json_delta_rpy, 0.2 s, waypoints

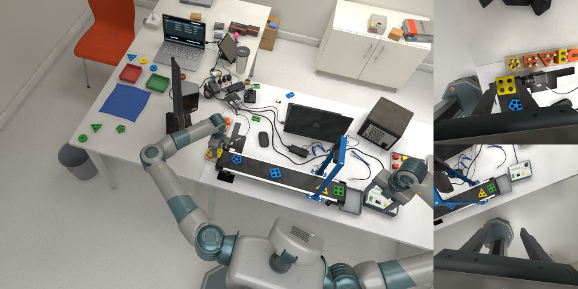R 408 -327 458, 0 0 -100, -51 -86 0, 84. L 613 365 146, 0 -2 -100, 100 -7 0, 52. Base. Camera -210 166 1627, 50 12 -86, 28 -96 3

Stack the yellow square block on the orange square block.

{"right": {"position": {"x": 0.0, "y": -0.9, "z": -0.2}, "rotation": {"roll": 0.1, "pitch": 0.0, "yaw": 0.0}}, "left": {"position": {"x": 53.1, "y": 38.4, "z": -1.1}, "rotation": {"roll": 0.1, "pitch": -0.1, "yaw": -3.2}, "grip": 0.33}, "base": {"forward": -0.2, "left": -0.7, "turn_left": 0.0}}
